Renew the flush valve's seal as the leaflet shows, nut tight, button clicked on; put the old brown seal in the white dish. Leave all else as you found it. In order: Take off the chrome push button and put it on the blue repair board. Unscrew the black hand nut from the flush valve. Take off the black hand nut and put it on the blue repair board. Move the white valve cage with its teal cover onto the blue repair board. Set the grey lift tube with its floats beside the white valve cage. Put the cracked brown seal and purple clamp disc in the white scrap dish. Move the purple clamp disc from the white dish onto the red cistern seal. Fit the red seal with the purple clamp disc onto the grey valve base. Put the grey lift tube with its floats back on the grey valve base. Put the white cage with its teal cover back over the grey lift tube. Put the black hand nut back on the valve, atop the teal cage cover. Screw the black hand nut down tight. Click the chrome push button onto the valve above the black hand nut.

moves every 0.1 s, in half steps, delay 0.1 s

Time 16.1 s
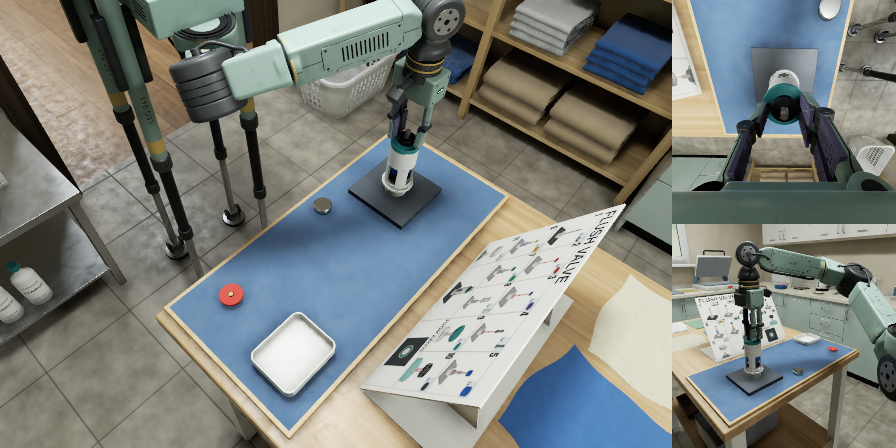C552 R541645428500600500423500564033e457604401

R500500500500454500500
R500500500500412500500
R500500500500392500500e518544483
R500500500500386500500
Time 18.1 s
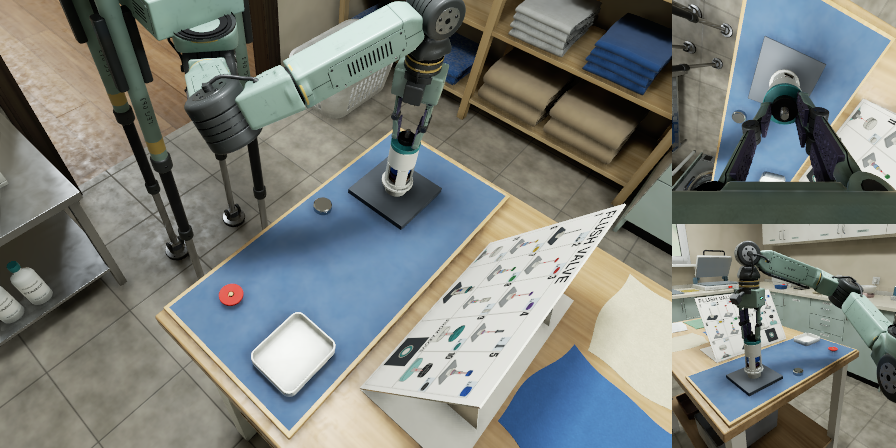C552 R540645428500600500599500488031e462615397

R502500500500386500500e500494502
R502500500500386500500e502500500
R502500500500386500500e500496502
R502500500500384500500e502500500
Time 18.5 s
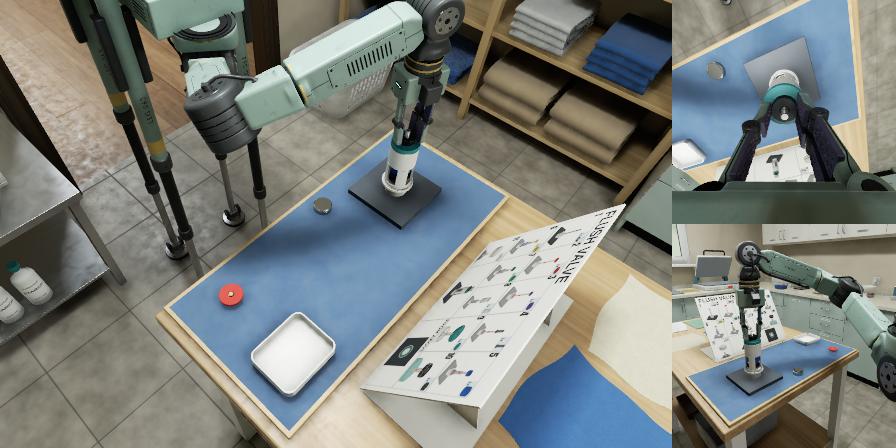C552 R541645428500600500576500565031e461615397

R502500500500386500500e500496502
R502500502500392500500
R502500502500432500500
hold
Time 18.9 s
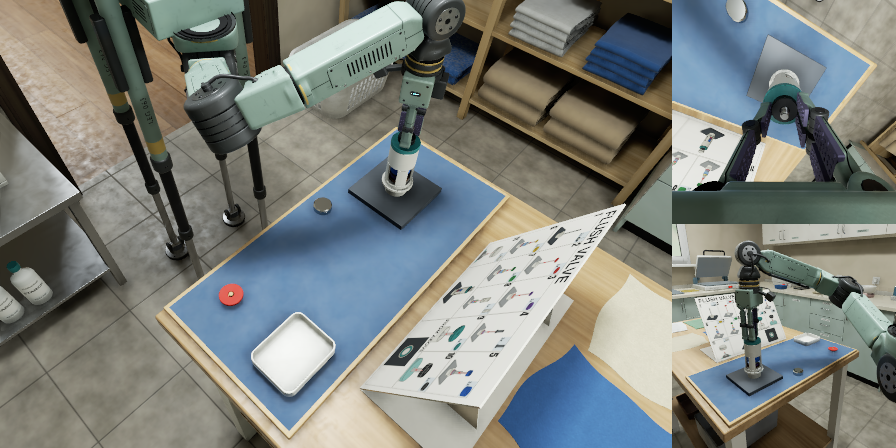C552 R541645428500600500509500600031e462617397

R502500502500496500500
hold
R500500502500500500511
hold
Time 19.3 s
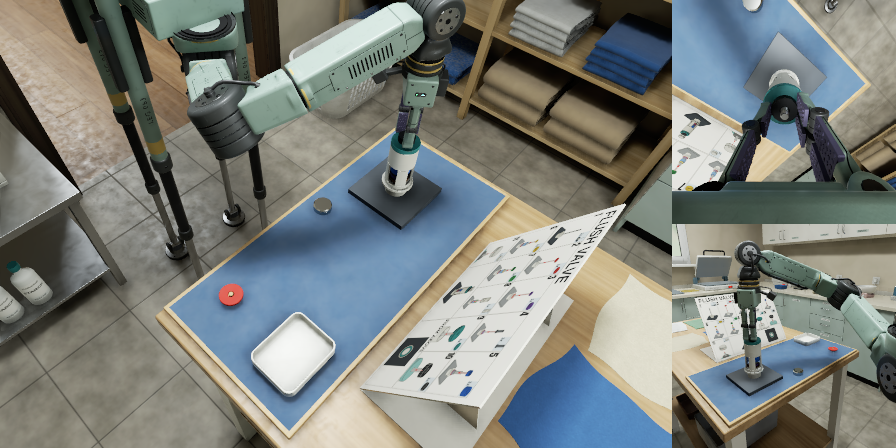C552 R541645428500600500504500600031e463617397

R500500500500510500500
R500500498500548500500
R500500498500588500500e484464509
R500500500500610500500
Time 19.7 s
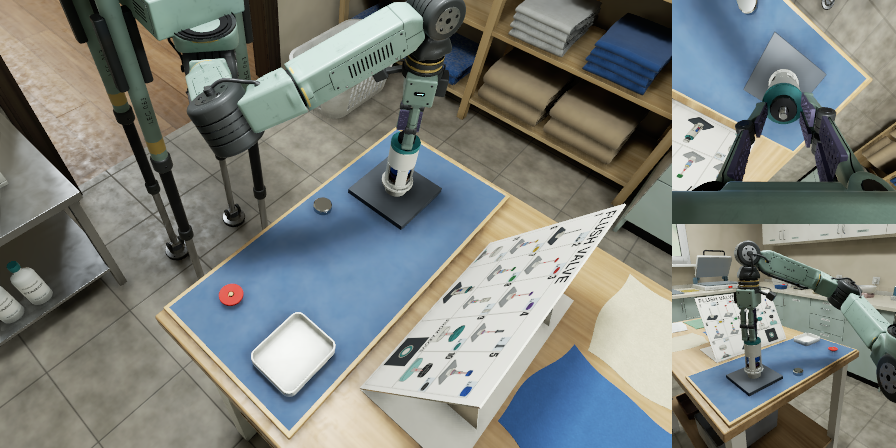C552 R541645428500600500526500597042e461614398

R500498502500616500500
R500500500500616500500
R500500500500616500500e493484507
R500500500500616500500e495494503
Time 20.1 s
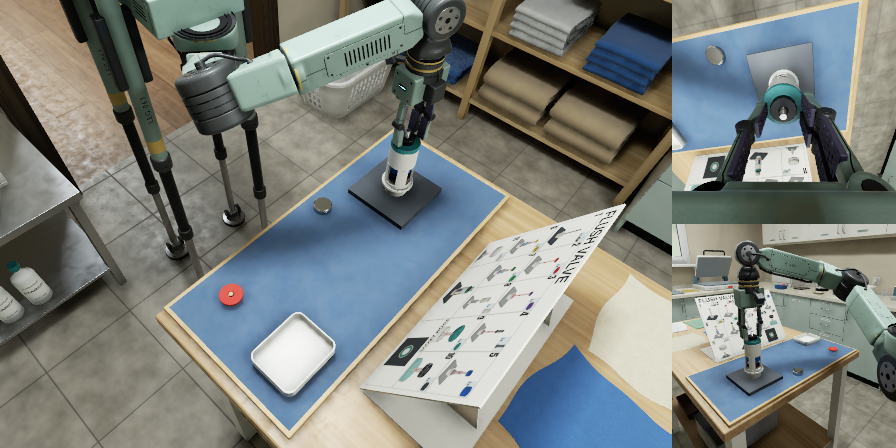C552 R541645428500600499589501546042e458606400

R500500500500614498500e498502500
R500498500500616500500e500504498
R500500500502614500500e500502498
R500500500500614500500e500504498
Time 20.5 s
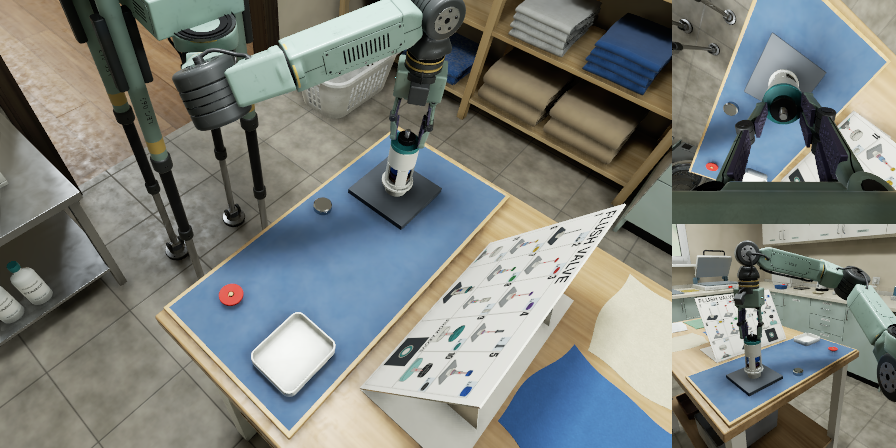C552 R541645428500600500594500466042e458607400

R500500500500616500500e498496502
R500500500500614500500e500500500
R500500500500614500500e498498500
R500500500500616500500e500504498
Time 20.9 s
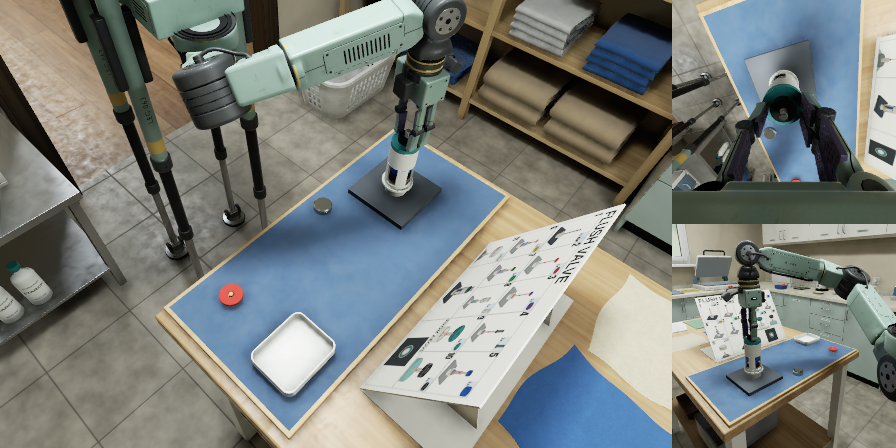C552 R541645428500600500537500407042e458607400

R500500500500614500500e500506498
R500500500500616500500e500500500
R500500500500614500500e498496502
R500500500500616500500e498494502
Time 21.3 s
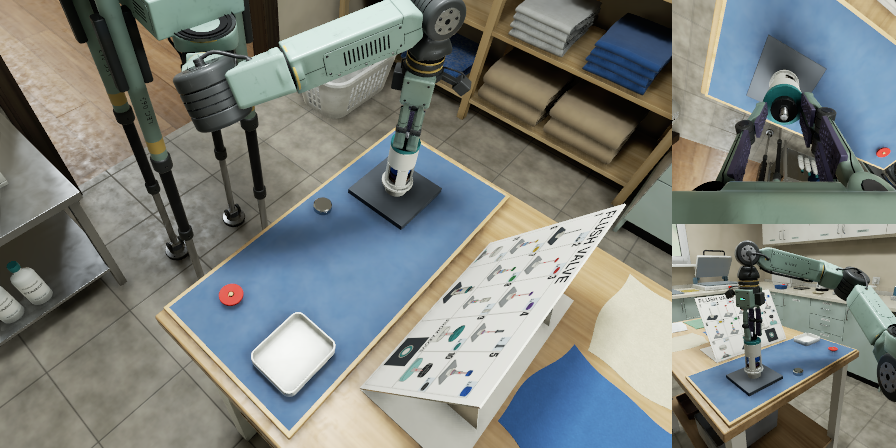C552 R541645428500600500456500410042e458606400

R500500500500614500500e500506498
R500500500500612500500e500504498
R500500500500614500500e502504498
R500500500500614500500e498494502
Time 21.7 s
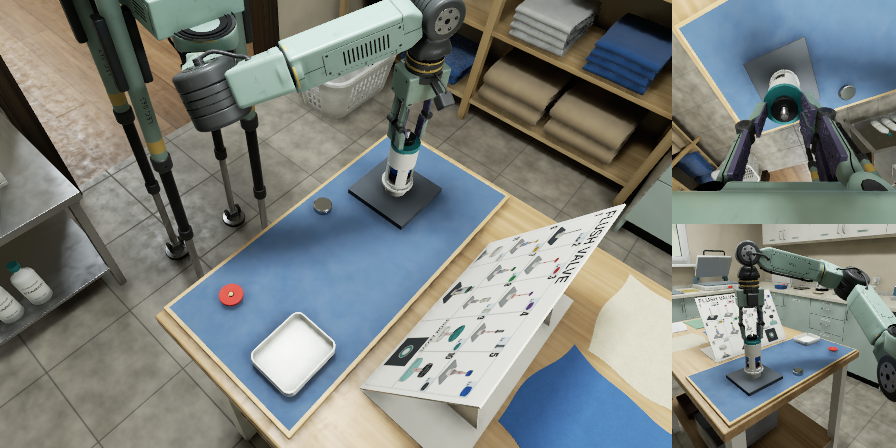C552 R541645428500600500404500471042e458607400

R500500500500616500500e500498502
R500500500500614500500
R500500500500606500500e492482509
R500500500500570500500
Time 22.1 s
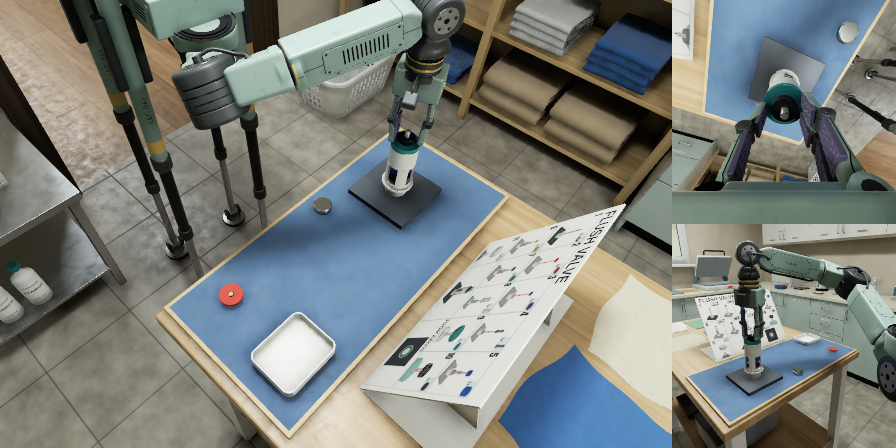C552 R541645428500600500414500551042e457604401

R500500500500528500500
hold
hold
R500500500502498500460
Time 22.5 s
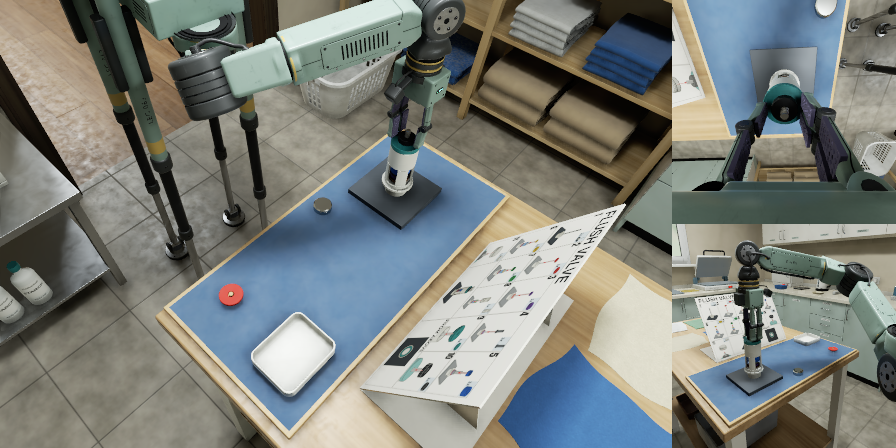C552 R541645428500600500427500568042e457603402

R500500500502490500460
R500500500500452500460e510524488
R500500500500412500461
R500502500500390500500
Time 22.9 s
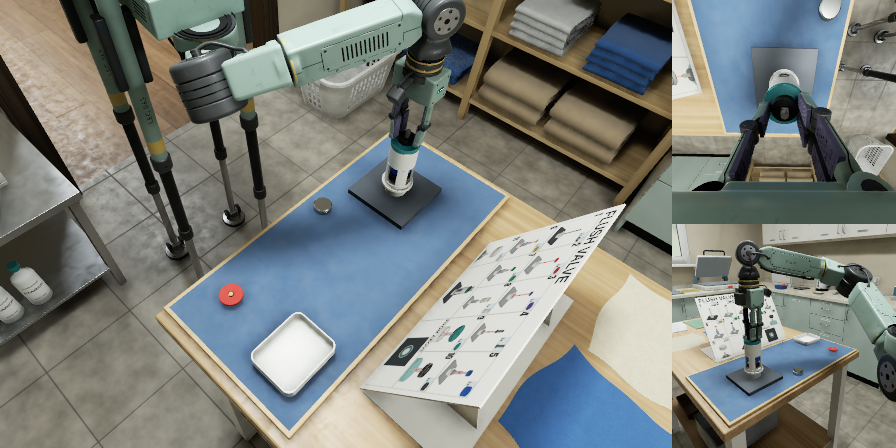C552 R541645428500600500413500550032e458608400

R500502500500386500500
R500502500500386500500
R500502500500384500500e512526492
R500502500500386500500e507514497
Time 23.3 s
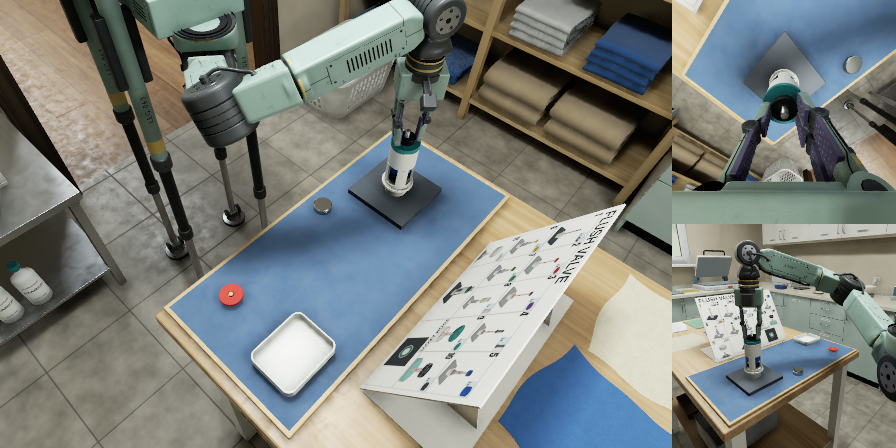C552 R541644428500600500405500470031e462614397

R500502500500386500500e500502500
R500502498500384500500e500502500
R500502498500384500500e498498500
R502502498500384500500e500500500
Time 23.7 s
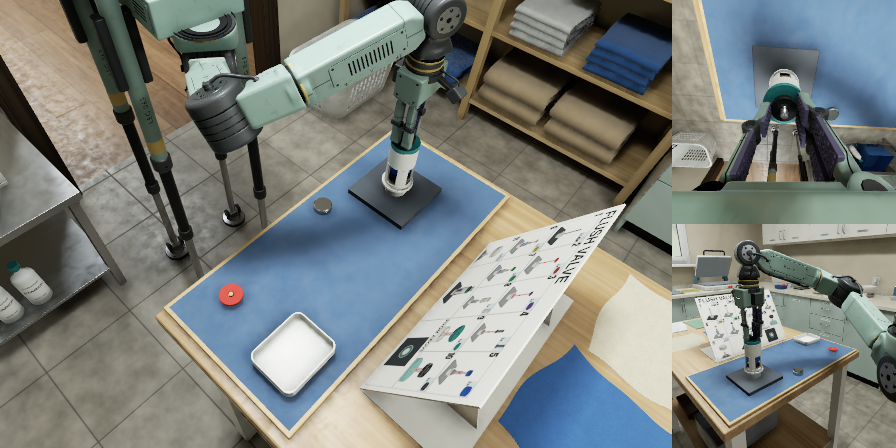C552 R541644428499600500458500409031e462615397

R502502500500384500500e498498500
R502502498500384500500e500500500
R502502498500384500500e498500500
R502502498500384498500e500504498
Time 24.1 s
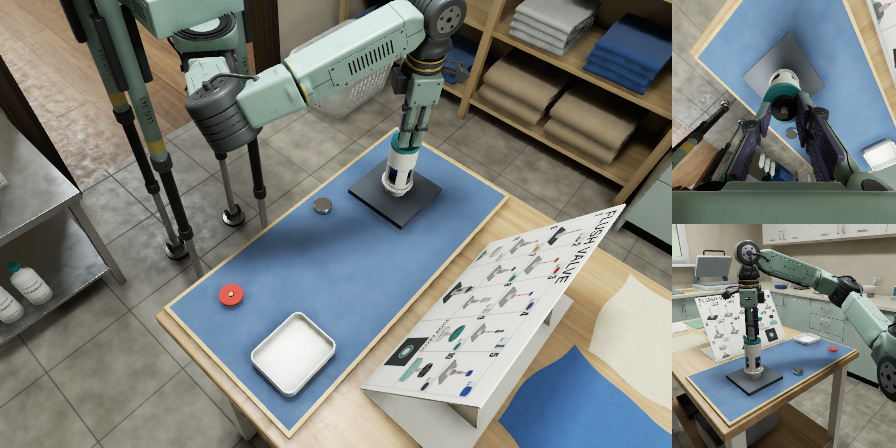C552 R541644428499600500548500412031e462615397

R502502500500384498500e498500500
R502502500500386500500e500502500
R502502500500384500500e500496502
R502502500500384500500e500504498
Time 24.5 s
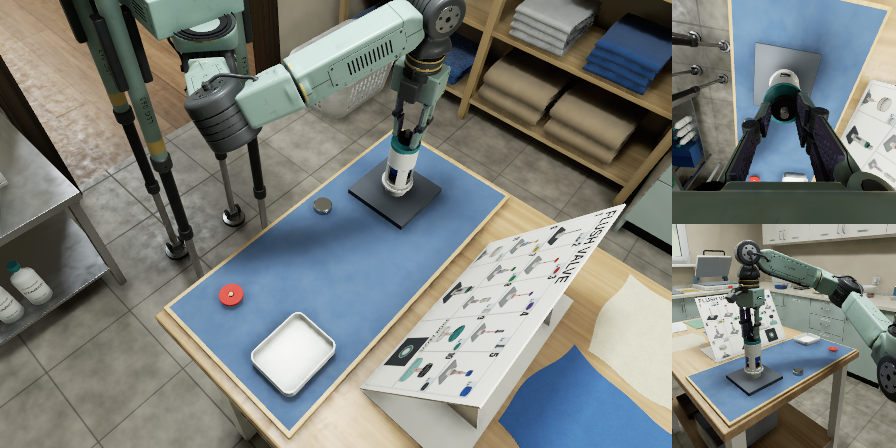C552 R541644428500600499594500466031e462615397

R502502500500382500500e500500500
R502502500500384500500e500502500
R502502500500384500500e498498500
R502502500500386500500e500500500
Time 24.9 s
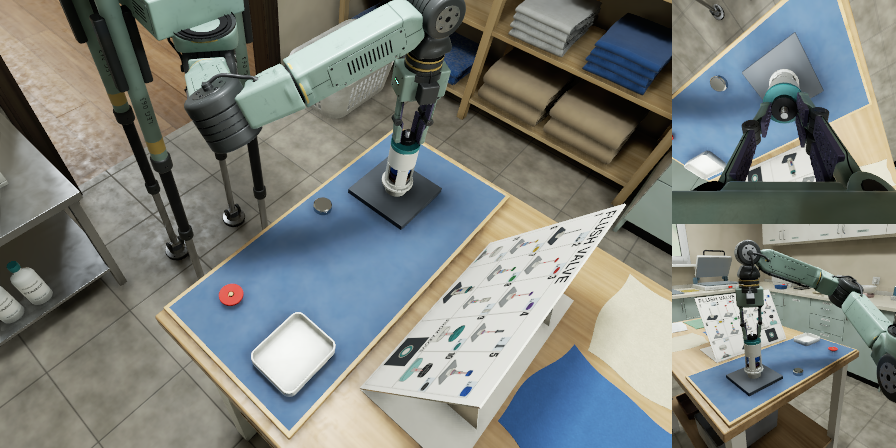C552 R541644428500600499588500548031e462615397

R502502500500386500500e500498500
R502502500500386500500e502502500
R502502500500394500500
R500502500500432500500
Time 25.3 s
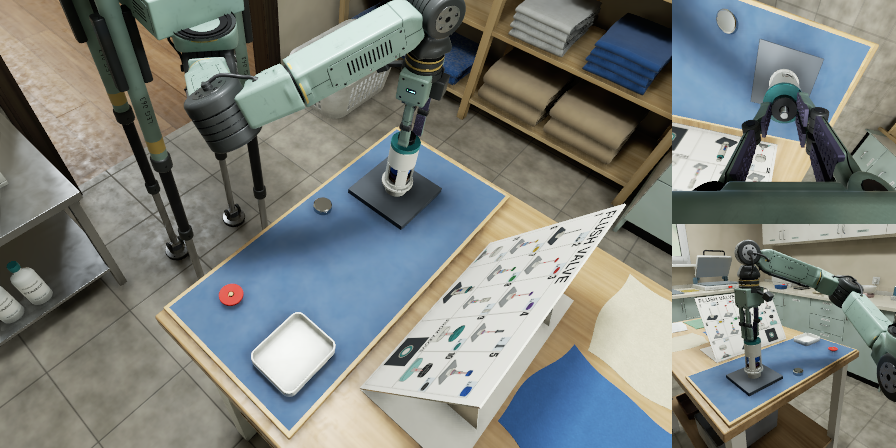C552 R541644428501600500524500597031e462616397

hold
hold
hold
R500502500500500500511
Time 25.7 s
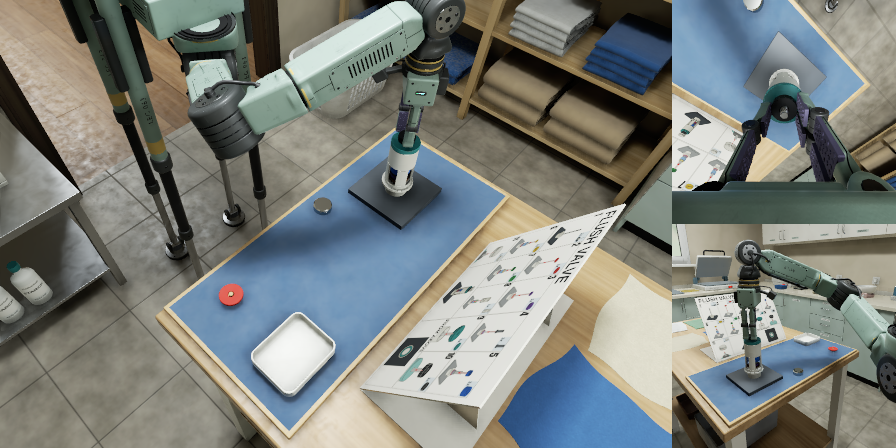C552 R541644428501600500504500600031e463617397

R500502500500508500500
R500502500500548500500
R500500500500590500500
R500498500500612500500
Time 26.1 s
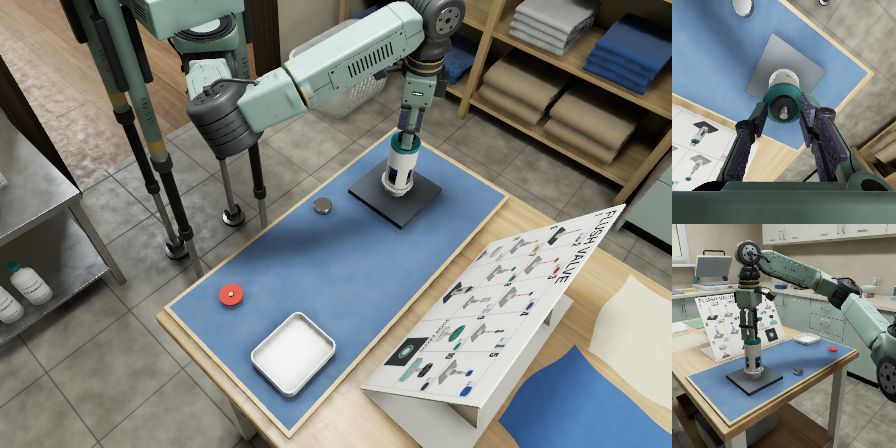C552 R541645428500600500534500594042e461614397

R500498500500616500500e481454515
R500500500502614500500
R500500500500616500500e490478508
R500500500500614500500
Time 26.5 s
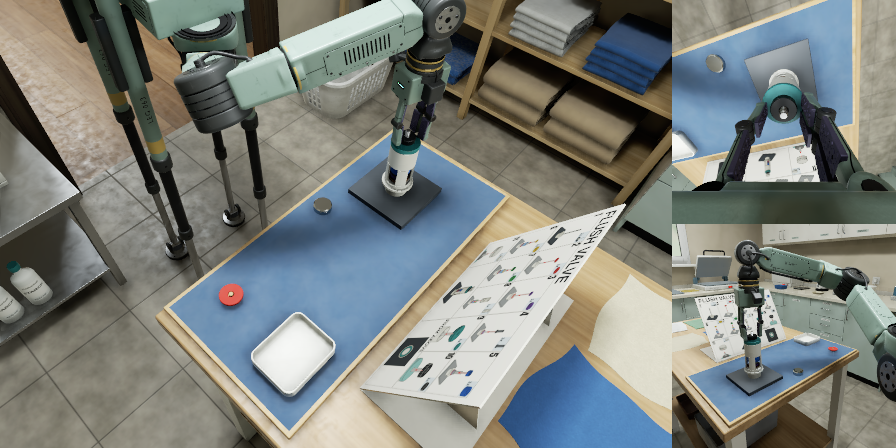C552 R541644428500600500593500538042e458607400

R500500500500616500500e498498502
R500498500500614498500e498504498
R500500500500614498500e501508496
R500500500500616500500e498496502
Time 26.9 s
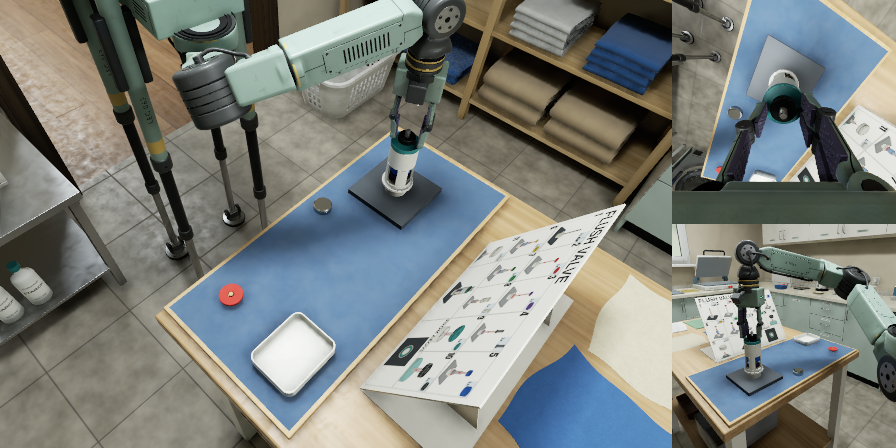C552 R541644428500600500590500456042e458607400

R500500500500614500500e500496502
R500500500500616500500e502502498
R500500500500616500500e500502498
R500502500500616500500e502506498
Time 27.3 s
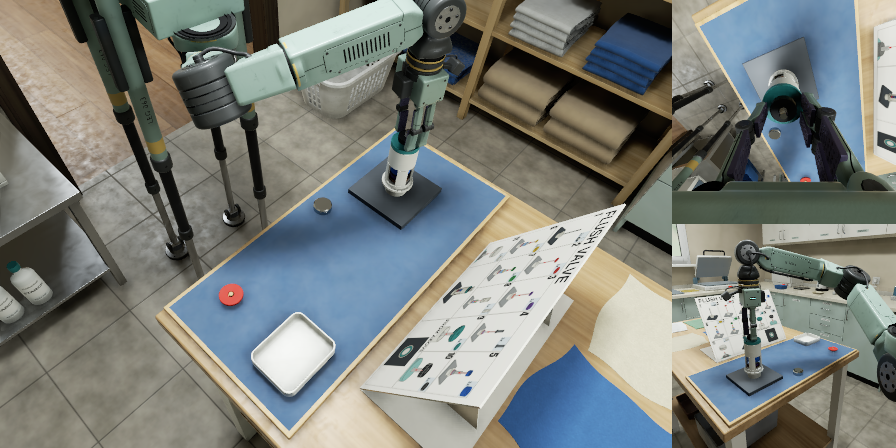C552 R541644428500600500529500404042e458606400

R500500500500616500500e500502500
R500500500500612500500e500504498
R500500500500614500500e498494502
R500500502500614500500e498498500
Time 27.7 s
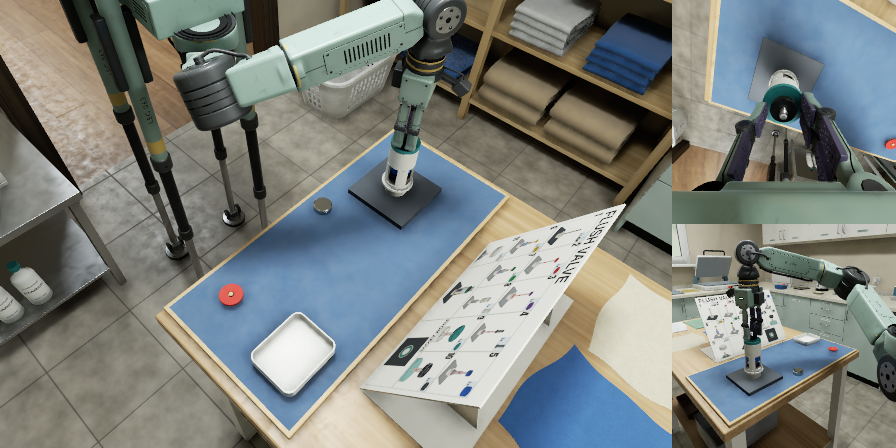C552 R541644428500600500449500414042e458606400

R500500500500618500500e500504498
R500500500500616500500e498502500
R500500500500614500500e500504498
R500498500500616500500e498494502
